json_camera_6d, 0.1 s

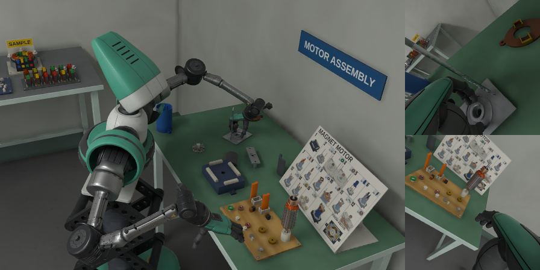R 43 326 1328, -2 84 55, 94 -18 31, 96, tips 16 -23 118, 21 116 118, 4 117 119, -12 117 116, -28 113 96. L 176 -11 2124, -11 86 49, 61 45 -65, 40, tips 15 -20 124, 24 -74 126, 6 -75 125, -10 -40 66, -21 -39 59. Base. Camera 1161, 3 -84 -54
{"right": {"position": [0.043, 0.326, 1.328], "rotation": [-0.353, -0.520, 0.777, 0.935, -0.176, 0.307], "gripper": 0.096, "thumb": [0.016, -0.023, 0.118], "index": [0.021, 0.116, 0.118], "middle": [0.004, 0.117, 0.119], "ring": [-0.012, 0.117, 0.116], "little": [-0.028, 0.113, 0.096]}, "left": {"position": [0.176, -0.011, 2.124], "rotation": [0.786, -0.226, 0.576, 0.608, 0.452, -0.653], "gripper": 0.040, "thumb": [0.015, -0.020, 0.124], "index": [0.024, -0.074, 0.126], "middle": [0.006, -0.075, 0.125], "ring": [-0.010, -0.040, 0.066], "little": [-0.021, -0.039, 0.059]}, "base": [0.000, 0.000, 0.000]}

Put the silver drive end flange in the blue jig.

{"right": {"position": [0.044, 0.326, 1.329], "rotation": [-0.353, -0.520, 0.778, 0.935, -0.175, 0.308], "gripper": 0.096, "thumb": [0.015, -0.023, 0.118], "index": [0.021, 0.116, 0.118], "middle": [0.004, 0.117, 0.119], "ring": [-0.012, 0.117, 0.115], "little": [-0.029, 0.114, 0.096]}, "left": {"position": [0.175, -0.007, 2.128], "rotation": [0.785, -0.222, 0.578, 0.608, 0.457, -0.649], "gripper": 0.041, "thumb": [0.015, -0.020, 0.124], "index": [0.024, -0.075, 0.126], "middle": [0.006, -0.074, 0.125], "ring": [-0.010, -0.040, 0.066], "little": [-0.021, -0.039, 0.059]}, "base": [0.000, 0.000, 0.000]}
